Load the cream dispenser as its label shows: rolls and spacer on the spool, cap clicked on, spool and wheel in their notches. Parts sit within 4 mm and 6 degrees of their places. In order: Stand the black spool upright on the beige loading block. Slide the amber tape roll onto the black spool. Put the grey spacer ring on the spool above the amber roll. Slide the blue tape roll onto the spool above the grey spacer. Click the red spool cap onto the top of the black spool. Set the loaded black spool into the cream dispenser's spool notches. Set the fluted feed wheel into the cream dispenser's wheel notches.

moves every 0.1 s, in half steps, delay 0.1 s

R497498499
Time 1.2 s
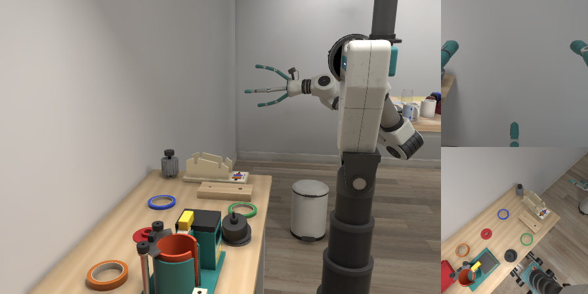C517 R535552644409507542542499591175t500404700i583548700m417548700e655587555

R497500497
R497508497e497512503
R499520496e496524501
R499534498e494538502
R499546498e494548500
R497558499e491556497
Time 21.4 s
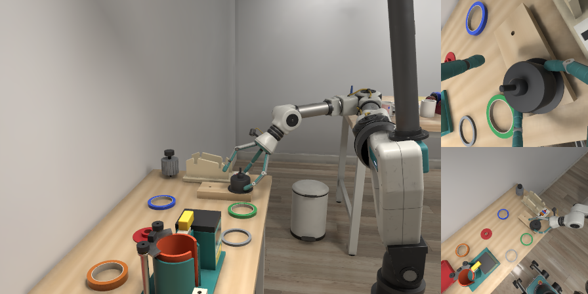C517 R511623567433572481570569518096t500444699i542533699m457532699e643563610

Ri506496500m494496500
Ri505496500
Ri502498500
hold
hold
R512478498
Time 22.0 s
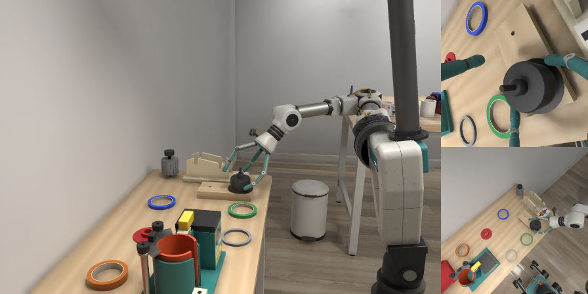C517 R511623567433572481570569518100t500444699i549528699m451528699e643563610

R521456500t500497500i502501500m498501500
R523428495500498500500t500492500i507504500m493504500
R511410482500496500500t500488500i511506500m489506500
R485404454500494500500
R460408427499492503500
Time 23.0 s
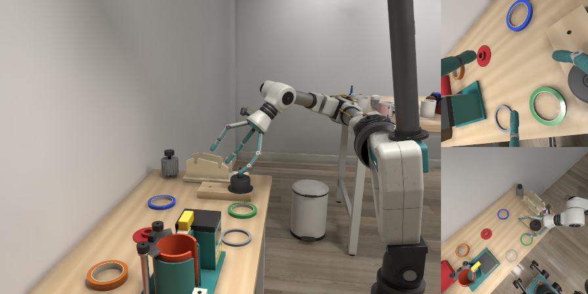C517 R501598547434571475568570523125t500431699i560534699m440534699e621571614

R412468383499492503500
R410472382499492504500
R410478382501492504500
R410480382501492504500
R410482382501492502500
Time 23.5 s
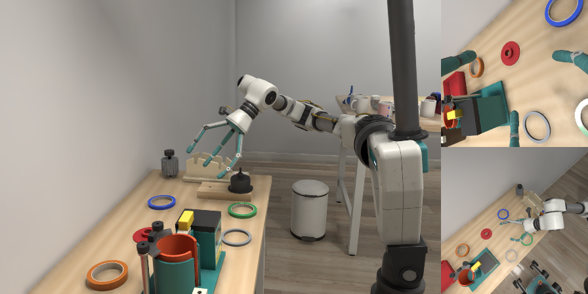C517 R483593523435570471565571527125t500431699i560534699m440534699e583575609

R410486382499492503500
R410488382499492503500e381494429
R410492382499492503500
R410492384499492504500
R409496384499492504500
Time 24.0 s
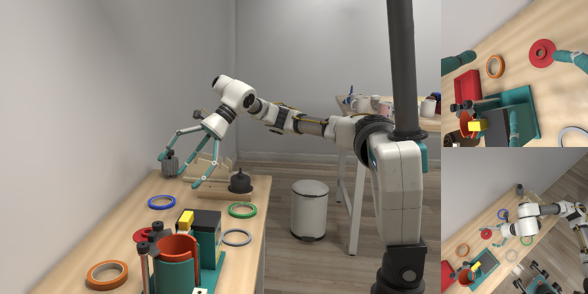C517 R464590499436570467563572530125t500431699i560534699m440534699e555574594

R409500384501492504500
R408502382501492504500
R408504382501492502500
R409508384499492503500
R409512384499492504500
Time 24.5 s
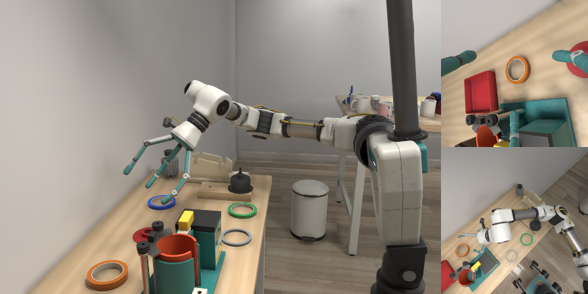C517 R446591476438569464560572534125t500431699i560534699m440534699e536573574

R409518386499492504500
R412524388499492504500
R416532395499492504500
R425540404499492504500
R443544428499492504500
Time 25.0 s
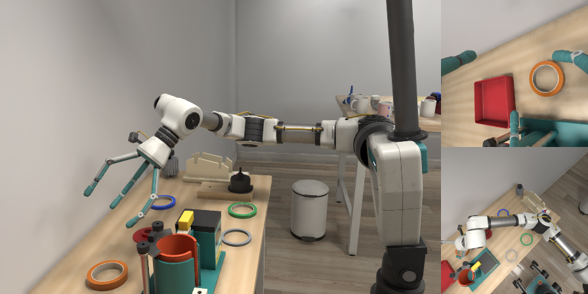C517 R428596453439568460557573537125t500431699i560534699m440534699e524574552

R463544451
R481532474499496503500
hold
hold
hold
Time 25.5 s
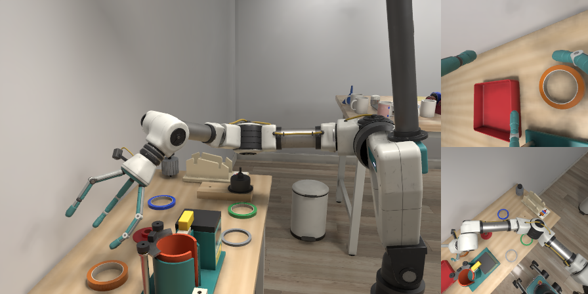C517 R421603445439567457555574539125t500431699i560534699m440534699e521577542

hold
hold
hold
R502498499
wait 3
R502518499
R502540499
R501568502
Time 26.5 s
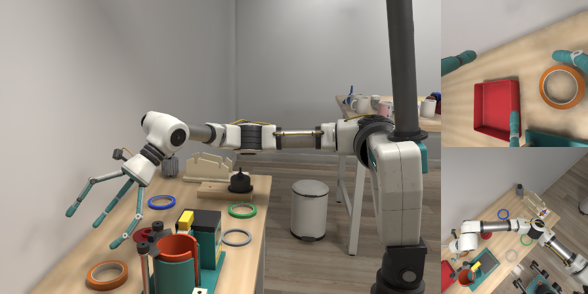C517 R421603445439567457555574538125t500431699i560534699m440534699e521578542

R499584503
R498594501
R500594500
R502582499
R502568499
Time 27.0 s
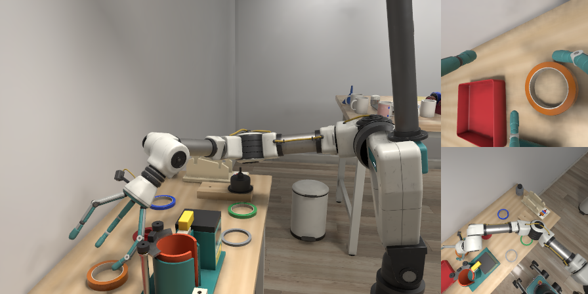C517 R421619446439567457555574538125t500431699i560534699m440534699e523587543

R501554497
R501544497t500503500i497498500m503498500
R504530499t500504501i495497501m505497501
R506518500t500515501i482490501m518490501
Rt500501500i498499500m502499500
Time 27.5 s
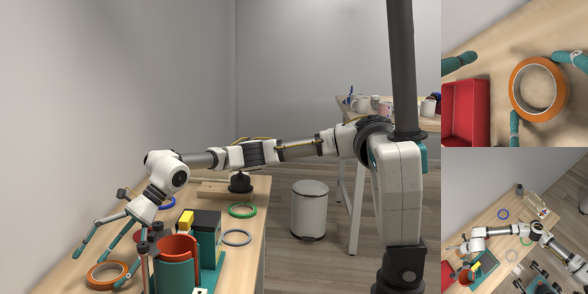C517 R421631446439567457555574539120t500433700i557533699m443533699e524593544

Rt500508500i489494500m511494500
Rt500494499i502504499m498504499
Rt500502500i500503500m499503500
Rt500501500i495499500m505499500
Rt500509500i487494500m513494500
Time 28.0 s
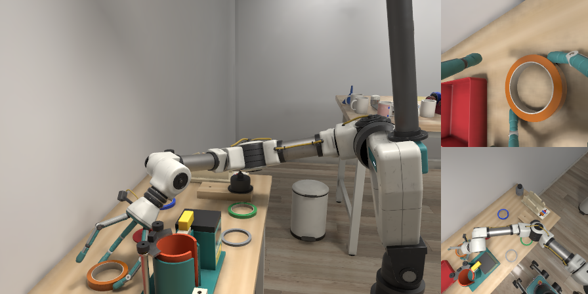C517 R421632446439567457555574538113t500438700i555531699m445531700e524594544

Rt500515499i478488499m522488499
Rt500516498i475487498m525487498
Rt500493500i498503500m502502500
Rm502506500
Ri498507500m502507500
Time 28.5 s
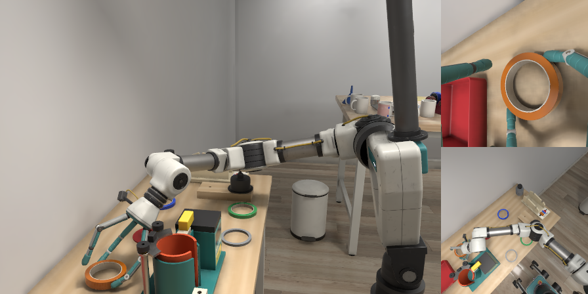C517 R421632446439567457555574538096t500454699i553524699m447524699e524594544

Ri496503500m504504500
hold
Ri495501500m505501500
R501492497m505500500
R501474497i494500500m506499500
R504450501502502499500i494499500
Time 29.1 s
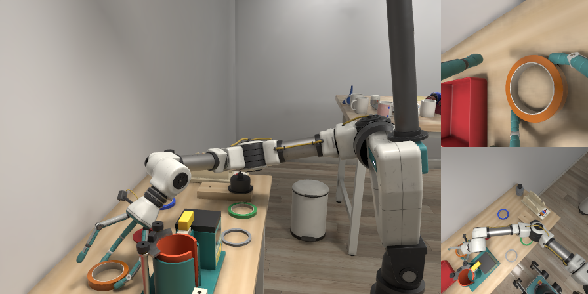C517 R421632446439567457555574539111t500441700i554532699m446533699e524594544

R508424504m507498500
R514402510i493497500m507497500
R520384523500504500500m508496500
R531374538i492496500
R544370551500506500500m508496500
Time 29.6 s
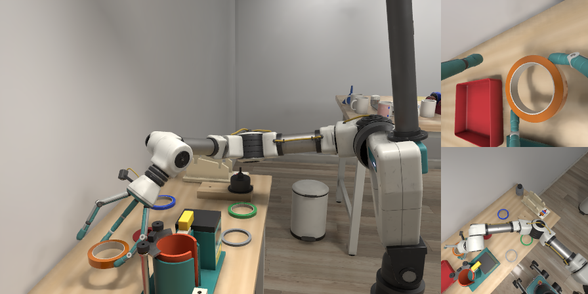C517 R423615449439567458555574538110t500441700i554532699m446531699e523586546

R555374562500506500500i491496500m509497500
R564384574500506500500m509497500
R568394583500506500500
R573404590502506499500i490497501m510497501
R578412593502506499500
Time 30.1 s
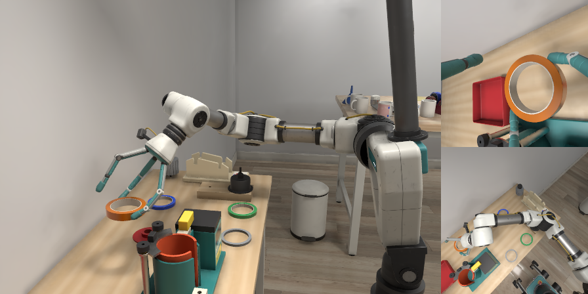C517 R434592464437567461557575535109t500441700i554530699m446530699e527575559

R582420598501508497500i490497501m511497501
R585428601499508498500i489497500m511497500
R586436605499508498500
R588444606500506500500i488497500m511497500
R589450608502506499500m512497500
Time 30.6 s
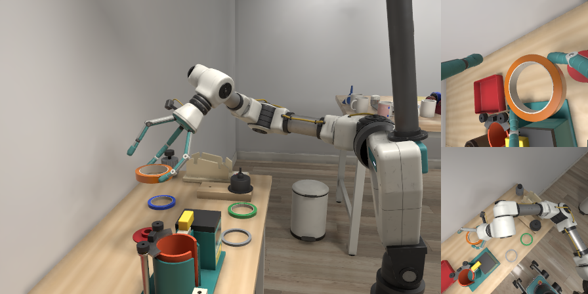C517 R450577485435567464559575532108t500441700i553530700m447530700e537568577

R592456609502508499500e589488587
R592462611501508497500i487497499e596490585
R593468613499508498500m513497499
R593476615501508497500
R593482615502508499500i487497500
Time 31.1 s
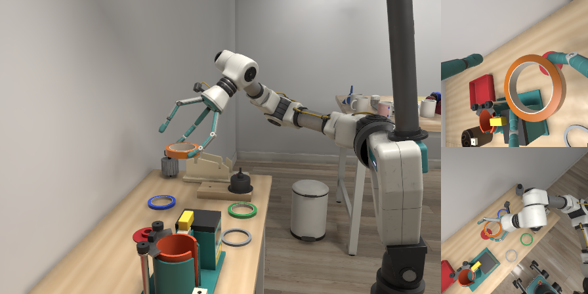C517 R467569508433567467560575529108t500441700i553530699m447530700e555566594

R593490613502508499500i486497500m514498500
R593496613500508500500
R593504615499508498500
R593514613499508498500i485497500m515498500
R592524611502508499500
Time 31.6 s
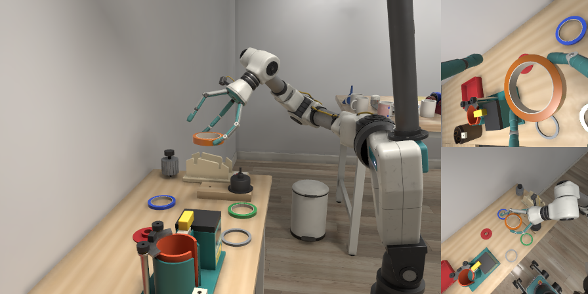C517 R485568533431567471562575525108t500441700i553530699m447530699e580568608

R592534609502508499500
R588548606502508499500i484497500
R582562600501508497500m516497500
R574582588
R564594574500506500500i483497500e683458467
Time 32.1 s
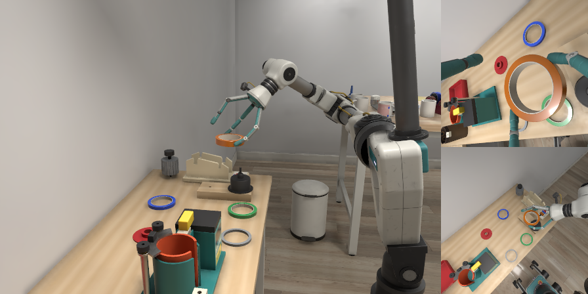C517 R503578556430567476563574522108t500441700i553530699m447530699e617569614

R549604556500506500500m517497499e648460463
R533598538e605468468
R519586521500504500500
R511564509i482497500m517497500
R505536503m518497500
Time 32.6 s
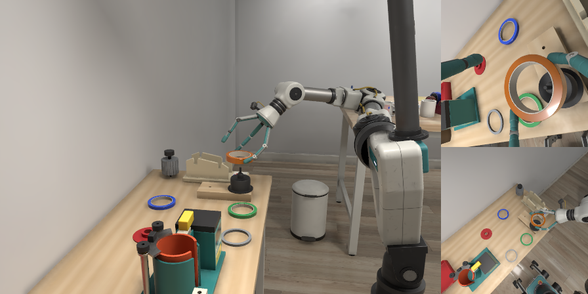C517 R510597566429567478564574520108t500441700i553530699m447530699e645562609

Ri481496500
hold
R501498496i481496500
hold
Ri481496500m519497500
Rm520496499
Ri480496499
R501496496
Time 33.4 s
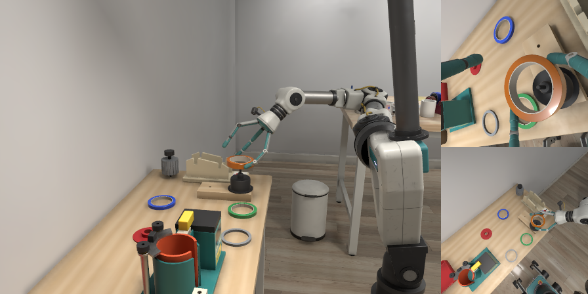C517 R511601566429567478564574520108t500441700i553530700m447530699e647561608

Rm521496499
hold
R501496496i479497499
hold
Rm522496499
R501498496
R501512496
R499528496501500497500i478496499m523496499
R499546498501500496500
R499556498501500496500
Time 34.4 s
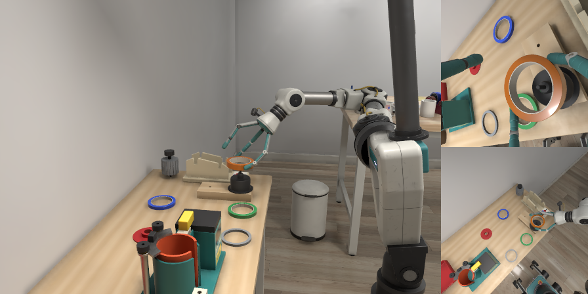C517 R511603566429567478564574520108t500441700i553530700m447530699e646561608

R501552497m524496499
R503542497i478496498
R503532497
R501530497i477496498m524495499
R501536497m525495499
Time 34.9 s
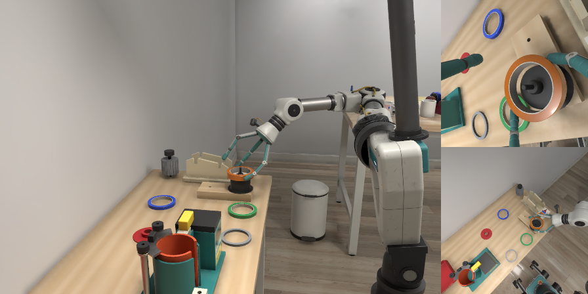C517 R511613566430569478566573520108t500441700i553530699m447530699e646561609

R501544496
R501550496
R501546496i476496499
R501534497m526495499
hold
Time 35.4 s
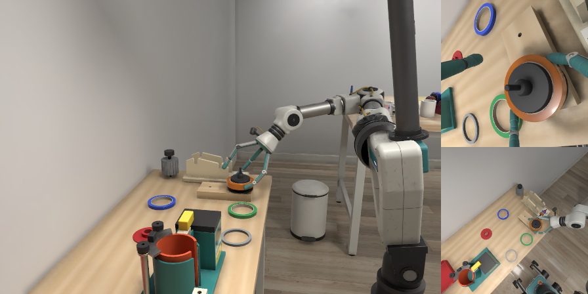C517 R510622566430569478566573520108t500441700i553530699m447530699e645561609

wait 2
Ri475497499m526495499
hold
Rt500495500i479499500m522498500
Rt500489500i485503501m517502501
Rt500489500i488505501m514504501
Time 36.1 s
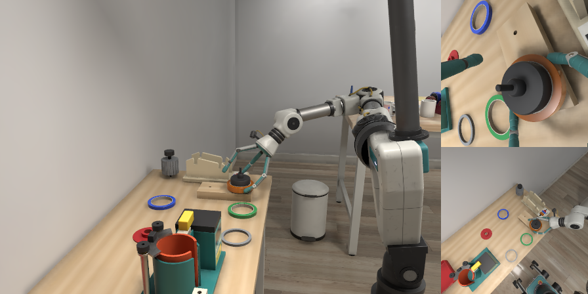C517 R511624566431569478566573520108t500440700i553529699m447529700e645561609

Ri489506501m512505501
Ri490506501m510505501
Ri492506501m508506501
Ri493506501m506506500
Ri495505501m505505500
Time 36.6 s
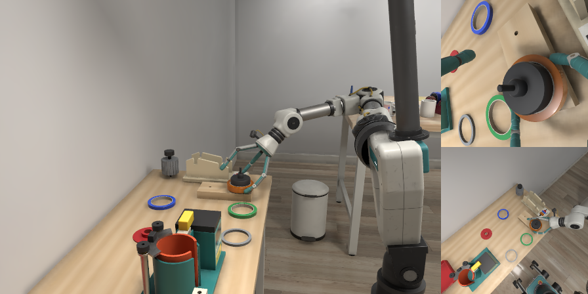C517 R511624566430569478566573520119t500429700i554534701m447534701e645561609

Ri496504500m503504500
Ri497503500m501504500
Ri498503499m500503499
Ri500502499m498502499
Ri502501499m498501499
Ri503500499m497500499
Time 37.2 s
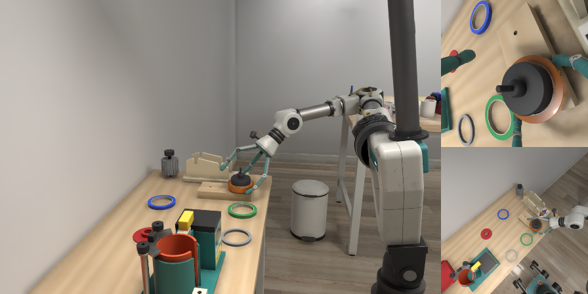C517 R511624566431569478566573520124t500429700i555538700m445538700e645561609

Ri505499500m495498500
Ri505498500m495498500
Ri504498500m496498500
hold
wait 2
R512478498
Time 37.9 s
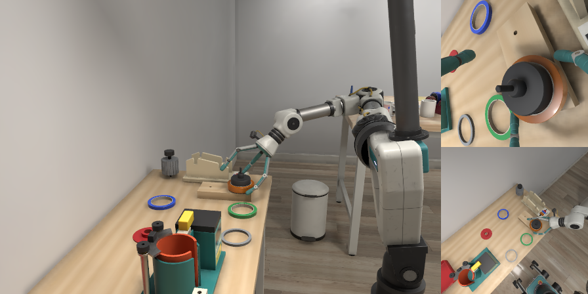C517 R511624566431569478566573520129t500429700i561536700m438536700e645561609

R523456501t500502500i498498500m502499500
R530428501502498499500t500505500i496497500m504498500e543486482
R530408495500494500500
R525392473500488500500t500504500i496498500m504498500
R521388447500480500500t500507500i491495500m509494500
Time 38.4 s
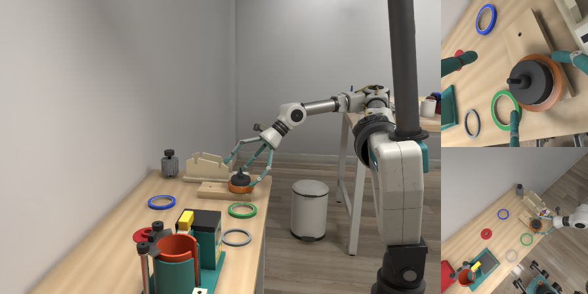C517 R514616567431569478565573521122t500433700i558534700m442534700e650559607

R513400414500474500500t500502500i499499500m501499500
R504424387500468500500i501500500m499500500
R497454371499466498500m497502500
R491480360500464500500t500499500i501501500
R488502357500464500500
